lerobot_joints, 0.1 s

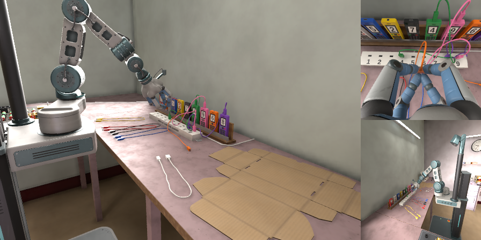R joints -65 87 6 135 -14 5 117, 536 70 134, 58 1 -81, -57 -71 -42, 10, tips 0 -20 155, 19 0 156, 0 9 152, -8 0 151. Torso joints 579. Base. Camera -42 -921 416, 54 79 -30, 83 -56 1
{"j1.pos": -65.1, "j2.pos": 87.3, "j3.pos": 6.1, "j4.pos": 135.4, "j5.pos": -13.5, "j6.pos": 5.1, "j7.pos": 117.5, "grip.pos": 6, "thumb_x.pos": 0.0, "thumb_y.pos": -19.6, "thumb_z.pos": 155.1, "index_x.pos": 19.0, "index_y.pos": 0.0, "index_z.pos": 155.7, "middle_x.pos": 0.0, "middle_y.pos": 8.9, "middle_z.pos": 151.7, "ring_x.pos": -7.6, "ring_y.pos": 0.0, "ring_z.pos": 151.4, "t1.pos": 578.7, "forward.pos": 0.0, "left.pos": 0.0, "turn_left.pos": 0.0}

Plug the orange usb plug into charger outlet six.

{"j1.pos": -66.2, "j2.pos": 89.9, "j3.pos": 14.4, "j4.pos": 136.9, "j5.pos": -14.5, "j6.pos": -7.7, "j7.pos": 114.3, "grip.pos": 0, "thumb_x.pos": 0.0, "thumb_y.pos": 8.0, "thumb_z.pos": 137.4, "index_x.pos": -23.0, "index_y.pos": -1.0, "index_z.pos": 121.7, "middle_x.pos": 0.0, "middle_y.pos": -22.7, "middle_z.pos": 124.8, "ring_x.pos": 23.1, "ring_y.pos": 0.0, "ring_z.pos": 124.6, "t1.pos": 578.2, "forward.pos": -0.1, "left.pos": 0.0, "turn_left.pos": 0.0}
